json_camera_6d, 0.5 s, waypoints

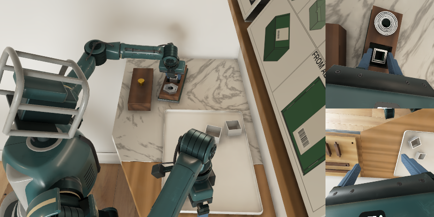R 73 237 861, 0 76 65, -27 -63 73, 110. L 52 -151 1619, 10 35 93, 98 13 -16, 40. Base. Camera 986, 0 -76 -65
{"right": {"position": [0.073, 0.237, 0.861], "rotation": [-0.963, 0.173, -0.207, -0.270, -0.627, 0.731], "gripper": 0.110}, "left": {"position": [0.052, -0.151, 1.619], "rotation": [0.177, -0.928, 0.329, 0.979, 0.130, -0.159], "gripper": 0.040}, "base": [0.000, 0.000, 0.000]}

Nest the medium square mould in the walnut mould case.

{"right": {"position": [0.073, 0.237, 0.862], "rotation": [-0.963, 0.173, -0.207, -0.270, -0.627, 0.731], "gripper": 0.110}, "left": {"position": [0.062, -0.139, 1.551], "rotation": [0.308, -0.903, 0.300, 0.934, 0.227, -0.276], "gripper": 0.051}, "base": [0.001, 0.000, 0.001]}
